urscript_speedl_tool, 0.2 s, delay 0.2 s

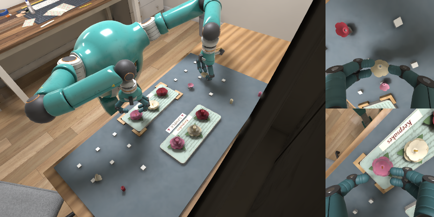R -172 645 533, -8 99 7, 98 6 19, 40, tips 0 -29 129, 12 27 131, -12 28 130. L 161 662 756, -2 100 3, 31 3 -95, 28, tips 0 25 130, 12 -18 131, -12 -23 130. Base. Camera 715, -6 77 64, 100 7 0

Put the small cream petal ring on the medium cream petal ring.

speedl(in_tool([-0.081, -0.036, -0.005, -0.10, 0.01, 0.71]), a=5) # right
rq_move(174) # right
set_thumb([0.000, 0.000, 0.000]) # right
set_index([0.000, 0.000, 0.000]) # right
set_middle([0.000, 0.000, 0.000]) # right
speedl(in_tool([-0.111, 0.028, -0.018, 0.00, 0.01, 0.16]), a=5) # left
rq_move(203) # left
set_thumb([0.000, 0.000, 0.000]) # left
set_index([0.000, 0.000, 0.000]) # left
set_middle([0.000, 0.000, 0.000]) # left
set_base([0.000, 0.000, 0.00])
